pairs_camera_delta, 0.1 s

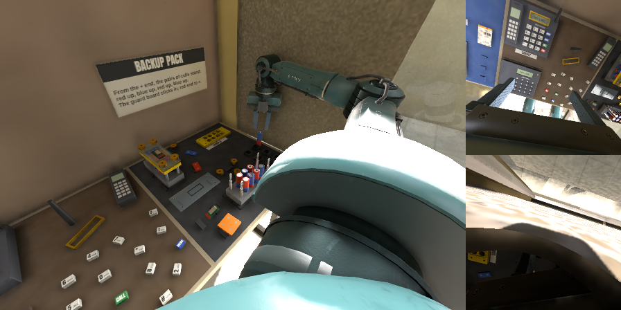R 107 -112 685, -1 77 63, 97 15 -17, 31. L -412 59 173, 0 77 63, 60 -51 62, 110. Base. Head -53 39. Camera 439, 0 -77 -63

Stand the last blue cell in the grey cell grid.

R: position x=-1 y=+11 z=+9 | L: position x=+0 y=+0 z=+0 | base forward=+0 left=+0 turn_left=+0.0
